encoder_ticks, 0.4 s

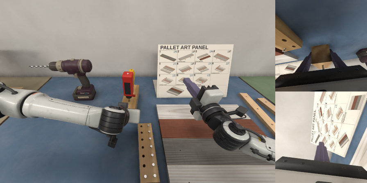R joints 38 62 -61 132 -28 -58 -1, 562 -221 176, 99 10 0, 0 0 -100, 0. L joints 86 26 -104 119 -147 81 -82, 512 45 29, 71 -8 -70, 11 99 0, 70. Torso joints 258. Base. Head 0 40. Camera 155 0 456, 77 0 -64, 0 -100 0
2478,2758,1355,3552,1725,1392,2037,0,3026,2342,864,3407,373,2968,1110,70,258,0,0,2048,2047,2504

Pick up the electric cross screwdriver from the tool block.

2477,2759,1355,3553,1725,1392,2038,0,3024,2341,863,3433,368,2991,1127,94,258,0,0,2048,2047,2503
